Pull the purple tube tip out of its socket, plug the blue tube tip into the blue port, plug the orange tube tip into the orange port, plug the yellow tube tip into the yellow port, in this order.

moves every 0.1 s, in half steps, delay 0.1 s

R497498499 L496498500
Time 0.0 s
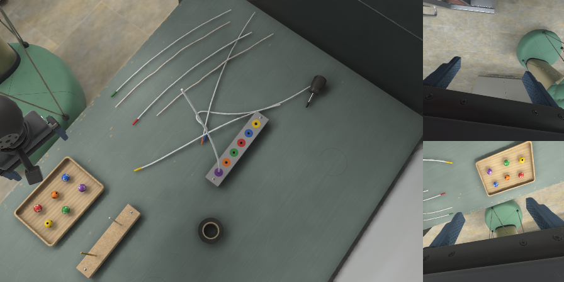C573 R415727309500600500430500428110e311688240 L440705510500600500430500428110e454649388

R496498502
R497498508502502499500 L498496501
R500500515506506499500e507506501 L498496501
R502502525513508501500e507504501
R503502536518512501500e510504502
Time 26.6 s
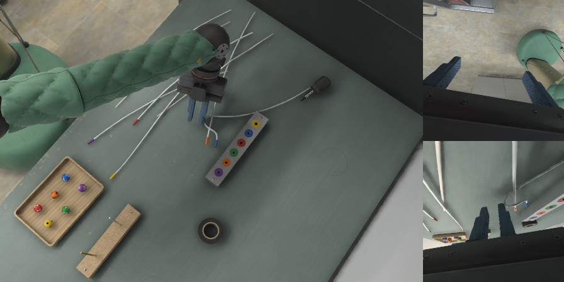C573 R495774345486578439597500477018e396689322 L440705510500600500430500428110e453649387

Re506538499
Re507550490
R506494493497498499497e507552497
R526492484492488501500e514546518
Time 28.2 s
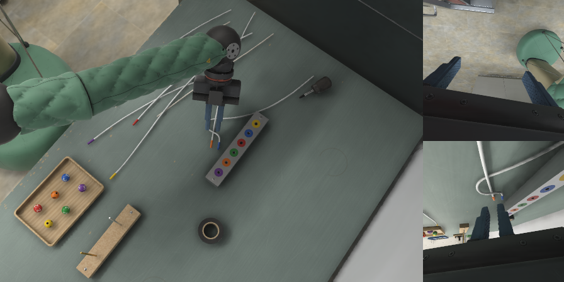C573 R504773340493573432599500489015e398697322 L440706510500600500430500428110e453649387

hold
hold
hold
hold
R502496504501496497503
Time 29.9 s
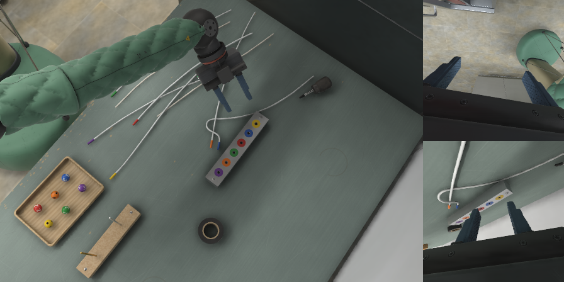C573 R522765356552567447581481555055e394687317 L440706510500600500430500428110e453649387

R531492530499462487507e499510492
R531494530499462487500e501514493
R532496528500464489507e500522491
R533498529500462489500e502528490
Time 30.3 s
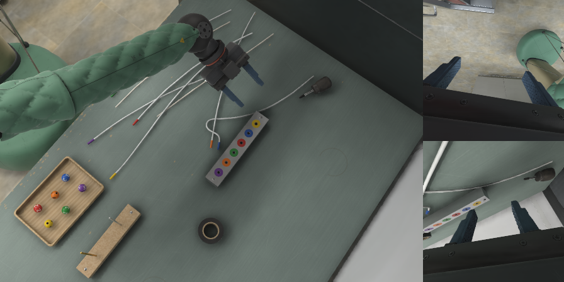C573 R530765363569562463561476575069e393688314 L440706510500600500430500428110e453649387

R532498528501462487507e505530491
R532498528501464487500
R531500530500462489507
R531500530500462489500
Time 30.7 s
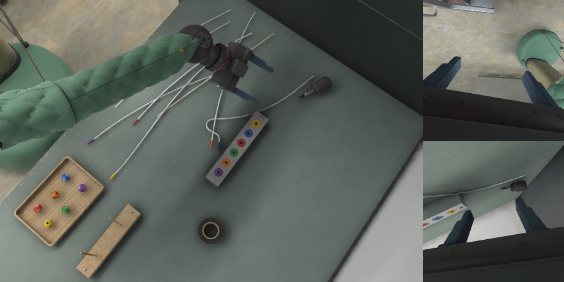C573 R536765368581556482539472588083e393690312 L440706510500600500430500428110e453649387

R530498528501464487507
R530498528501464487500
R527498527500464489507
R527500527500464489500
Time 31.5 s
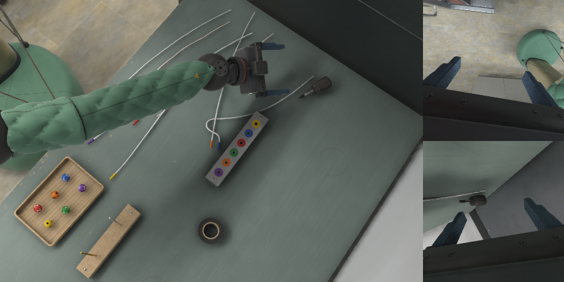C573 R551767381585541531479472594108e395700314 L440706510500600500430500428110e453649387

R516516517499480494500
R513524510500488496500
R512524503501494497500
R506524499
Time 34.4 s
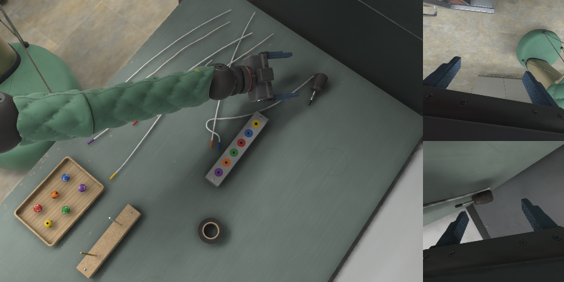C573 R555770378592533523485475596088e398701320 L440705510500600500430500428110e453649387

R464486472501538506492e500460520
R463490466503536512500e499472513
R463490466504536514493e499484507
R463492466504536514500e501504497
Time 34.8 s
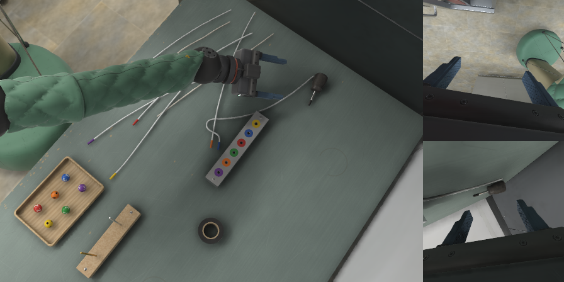C573 R547768371592539495516474595073e396687321 L440706510499600500430500428110e453649387

R462492469504536514493e501522487
R460492469505536515500e501540478
R462490469505536515493e501548478
R461490467504536514500e501556478 L497496499
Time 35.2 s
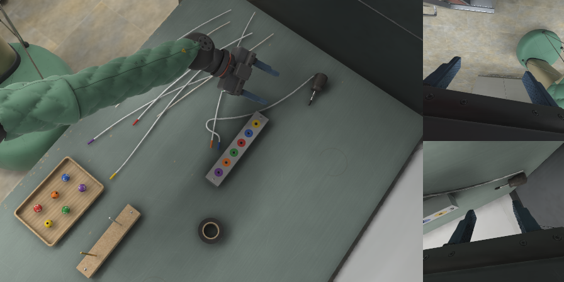C573 R539766364583549473543474586059e394691315 L440706510499600500430500428110e453649387

R460492469504536514493e505546491
R460494469504536514500e508526508
R460494469504538514494
R460498469504536514500
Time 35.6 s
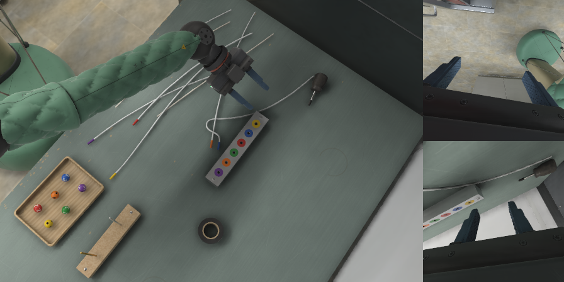C573 R530766357568558454567477570046e394695313 L440706510499600500430500428110e453649387

R461500467504536514493
R463506466504536514500
R463508466504538514494
R461508467504536514500
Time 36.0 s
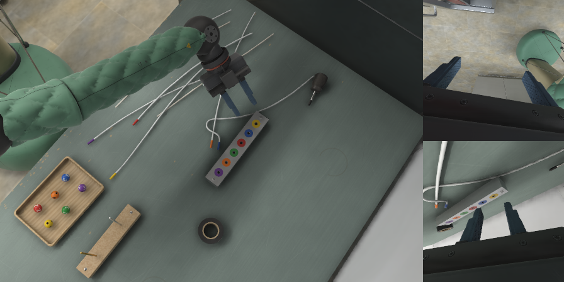C573 R523767350547565441586483549033e395696315 L440705510500600500430500428110e453649387

R462508469504536514494e512524523
R462510469502536514500e515524528
R463508470501536513494
R463508470503536512500
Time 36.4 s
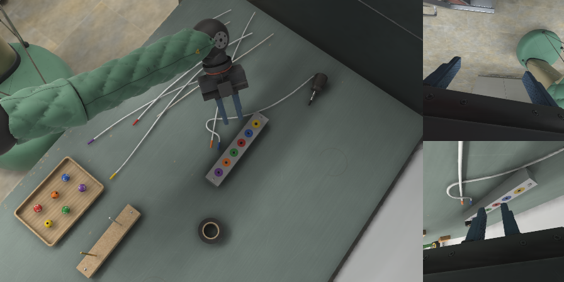C573 R515770343523570433597492524021e396699317 L440705510500600500430500428110e453649387

R466508471503532512497
R471506478502526510500
R478504484503520507500
R485500491502512505500
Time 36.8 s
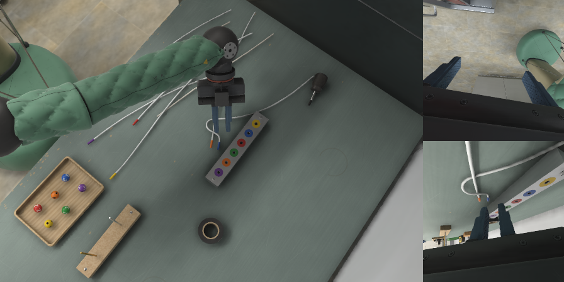C573 R509772338504573432600499504018e397703318 L440705510500600500430500428110e453649387

R491498495
hold
hold
hold
R498500496500502500500
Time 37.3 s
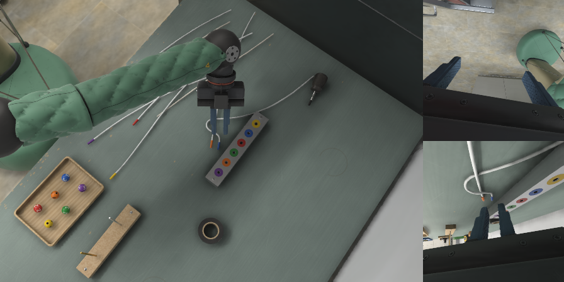C573 R508773338501573432600500502018e397703318 L440705510500600500430500428110e453649387

R499506494502502499497
R500514489506502499500
R500520485509502500500
R501522487506502499500
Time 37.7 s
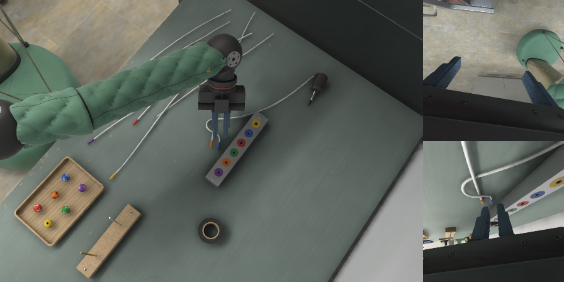C573 R509775336500575434600500500015e397705317 L440706510500600500430500428110e453649387

R499518492
R497512497
R497506497
hold
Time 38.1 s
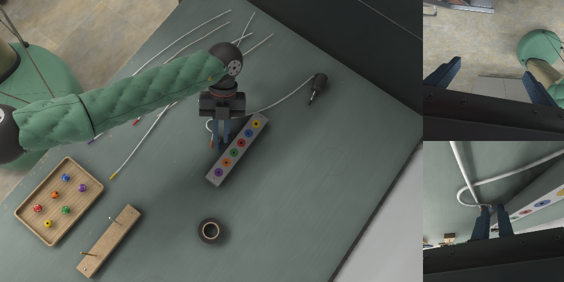C573 R509780334500577436600500499015e397709316 L440706510500600500430500428110e453649387

hold
R498496501500500500485
hold
hold
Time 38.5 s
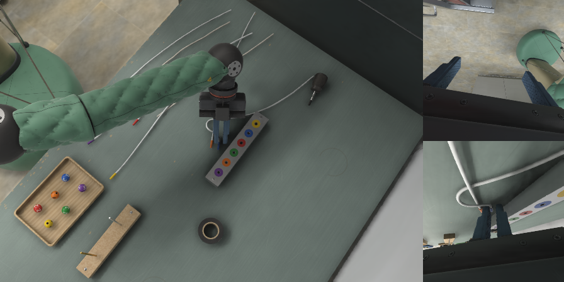C573 R509780334500577436600500499003e397709316 L440705510500600500430500428110e453649387

hold
R496496500
hold
hold
hold
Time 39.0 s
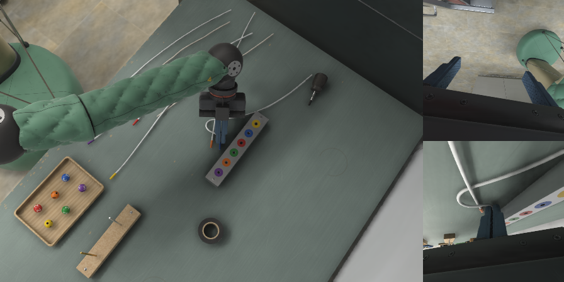C573 R509780334500577436600500499002e397709316 L440705510500600500430500428110e453649387

R496494500
R494492496500498500500e501500508
R486488489500496500500
R479482483500492500500
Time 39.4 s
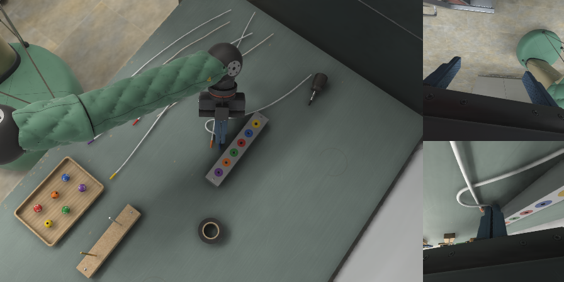C573 R508779334500576436600500501002e396706314 L440705510499600500430500428110e453649387

R473482473502488499500
R468480462502486499500
R468480457500484500500
R471480454500482500500
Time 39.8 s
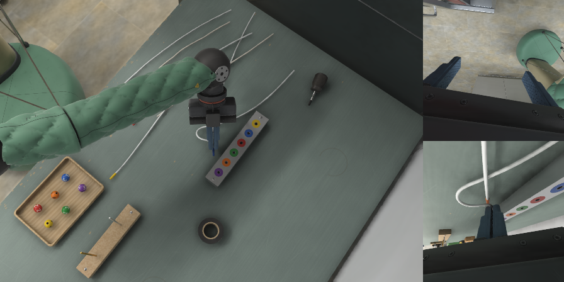C573 R503776327507577436599499510002e389701302 L440705510500600500430500428110e453649387

R476480450501480502500
R484480444500478500500e467486451
R498486440500476500500e474492461
R509492437500474500500e476500465
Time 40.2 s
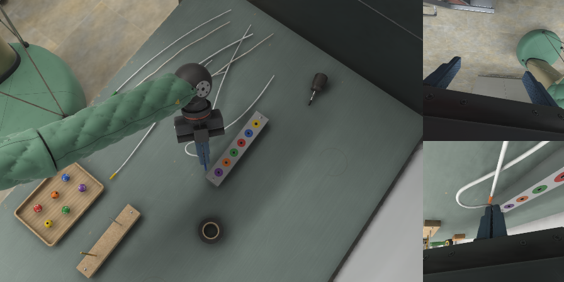C573 R499773317515577438597500524002e383697292 L440705510499600500430500428110e453649387

R517496440500474500500
R517496449500476500500
R510496467502484499500
R503496481501492497500
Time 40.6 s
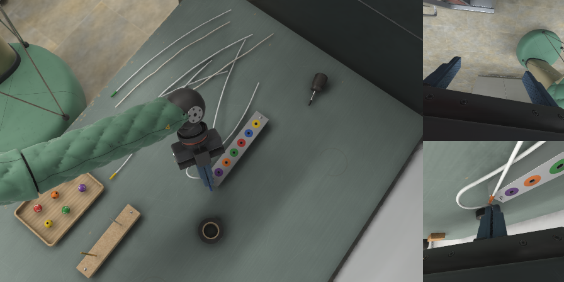C573 R503772303527577442590500543002e376696283 L440705510499600500430500428110e453649387

hold
hold
R498496501
hold
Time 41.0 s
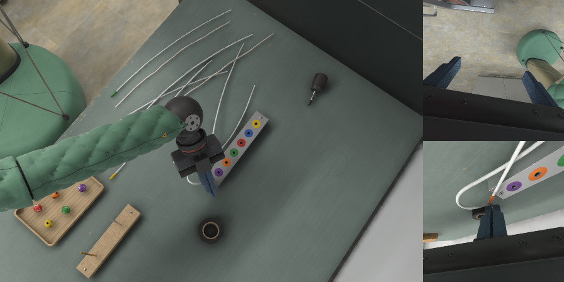C573 R503772302529577443589499545002e375696282 L440706510500600500430500428110e453649387

hold
hold
hold
R499496498500498500500
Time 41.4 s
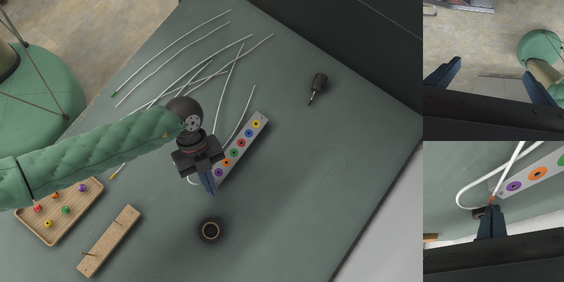C573 R503772302529577443589499545002e375696282 L440705510500600500430500428110e453649387

R502498495500494500500
R508498488500490500500
R510500483500486500500
R506504480500488500500
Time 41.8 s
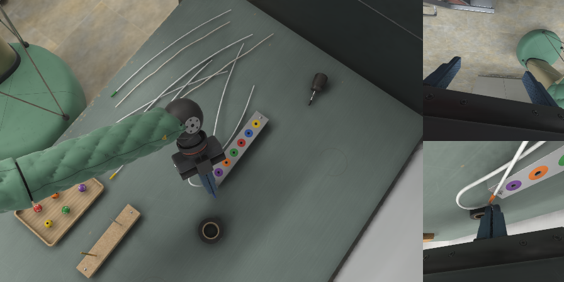C573 R505772300532577444587500550002e374697281 L440705510500600500430500428110e453649387

R500508480500492500500
R494510481
R484510483500502500500
R464508483500512500500
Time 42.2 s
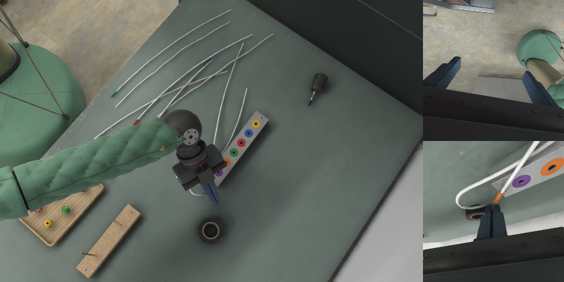C573 R505774296535577446584500554002e373698278 L440705510500600500430500428110e453649387

R448506481500520500500e491506489
R437506471500522500500e483502481
R433506462500520500500e474506472
R433508453500516500500e470508467
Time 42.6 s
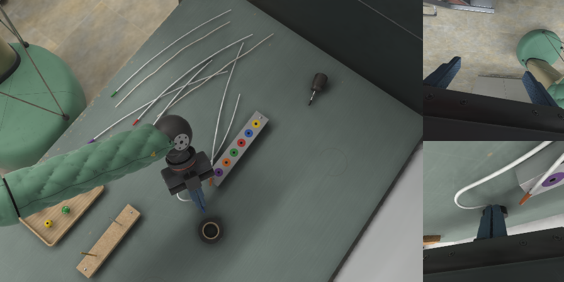C573 R494777291527577442591500542002e366697272 L440706510500600500430500428110e453649387

R438508453500512500500e468510466
R448504462500502500500e466506467
R463500475500488500500
R479498487500474500500
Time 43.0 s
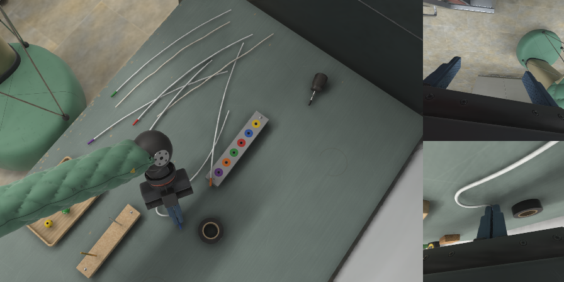C573 R483779282524577441593499537002e359696265 L440705510500600500430500428110e453649387

R487498495500468500500
R493498499500474500500
R496498500500484500500
hold
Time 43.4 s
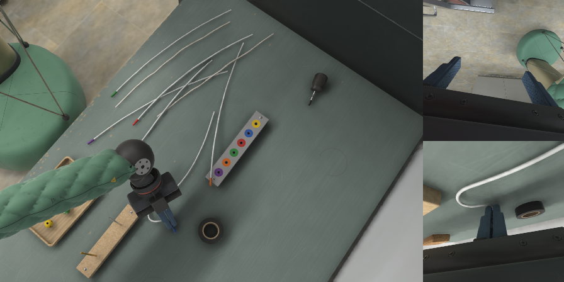C573 R480779281536577447583500555002e351695259 L440705510500600500430500428110e453649388

hold
hold
hold
R496490500502500499500
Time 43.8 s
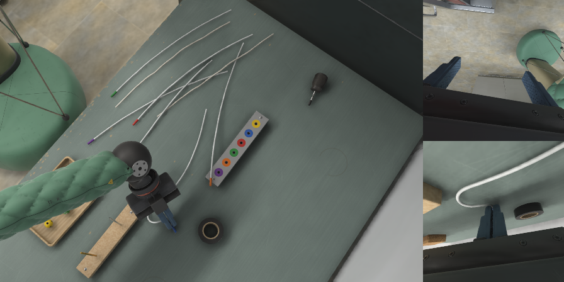C573 R480779281537577447582500557002e351695259 L440706510499600500430500428110e453649388

R496484502504500500500
R499476503514502498500
R500472504525504493500
R500472509532506493500
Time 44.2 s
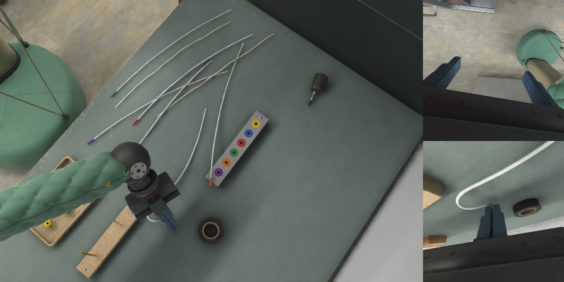C573 R480776281537580453583494556002e350695258 L440706510499600500430500428110e453649388

R501476517534508492500e488520488
R506480528533514494500e501522497
R509484540531518495500
R510488548530522498500
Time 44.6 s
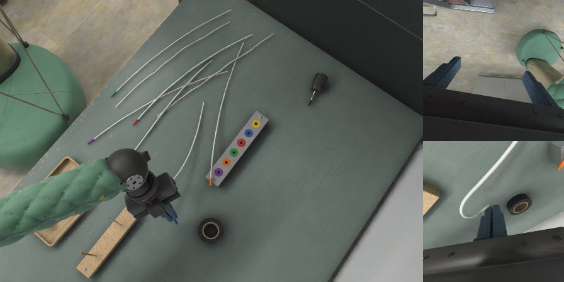C573 R481772287538588472587476543002e346698255 L440705510500600500430500428110e454649388

R511488550530524498500
R511488550530522498500
R511490550530522498500
R512488552530524498500
